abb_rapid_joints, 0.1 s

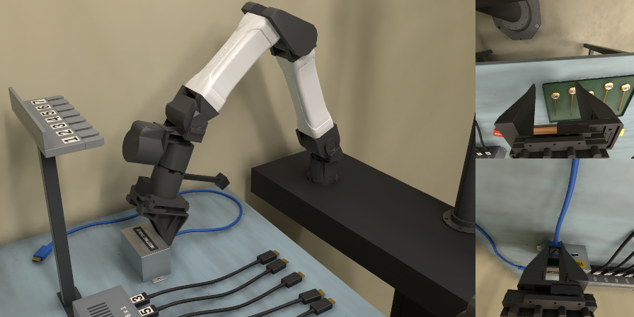R joints -1 23 108 27 91 2, 462 -309 27, 39 -2 -92, 5 100 0, 19. L joints 1 7 119 53 92 0, 307 300 60, 2 3 -100, 3 100 3, 75. Camera 876 480 630, -53 -72 -44, -81 59 1
T_ROB_R: MoveAbsJ [-1.1,22.8,107.8,26.6,90.8,1.8], vmax, fine, tool0;
T_ROB_R: g_MoveTo 19.1;
T_ROB_L: MoveAbsJ [1.3,7.4,118.9,52.8,91.9,-0.3], vmax, fine, tool0;
T_ROB_L: g_MoveTo 75.0;

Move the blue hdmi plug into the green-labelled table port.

T_ROB_R: g_MoveTo 44.3;
